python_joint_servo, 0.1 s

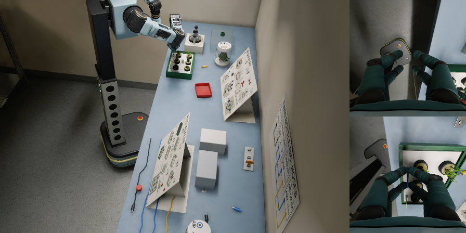R joints 58 5 -86 79 59 -90 102, 402 37 110, -4 -8 -100, 89 -46 1, 0, tips 19 -7 131, 19 8 131, -19 7 131, -19 -8 131. L joints 83 65 -118 126 65 -65 -141, 335 237 128, 0 0 -100, 88 -47 0, 19, tips 19 18 131, 19 -17 131, -19 -17 131, -19 17 131. Torso joints 881. Base. Camera -333 -1799 1425, 27 65 -71, 93 -36 2
right.servo_j([1.008, 0.081, -1.506, 1.373, 1.026, -1.566, 1.776])
right.gripper.move(0.000)
right.move_thumb(0.019, -0.007, 0.131)
right.move_index(0.019, 0.008, 0.131)
right.move_middle(-0.019, 0.007, 0.131)
right.move_ring(-0.019, -0.008, 0.131)
left.servo_j([1.450, 1.142, -2.061, 2.207, 1.139, -1.134, -2.455])
left.gripper.move(0.019)
left.move_thumb(0.019, 0.018, 0.131)
left.move_index(0.019, -0.017, 0.131)
left.move_middle(-0.019, -0.017, 0.131)
left.move_ring(-0.019, 0.017, 0.131)
torso.move(0.881)
base.move(0.000, 0.000, 0.000)

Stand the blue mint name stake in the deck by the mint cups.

right.servo_j([0.989, 0.077, -1.518, 1.348, 1.011, -1.541, 1.766])
right.move_thumb(0.019, -0.004, 0.129)
right.move_index(0.019, 0.001, 0.128)
right.move_middle(-0.019, 0.002, 0.129)
right.move_ring(-0.019, -0.002, 0.128)
left.move_middle(-0.019, -0.018, 0.131)
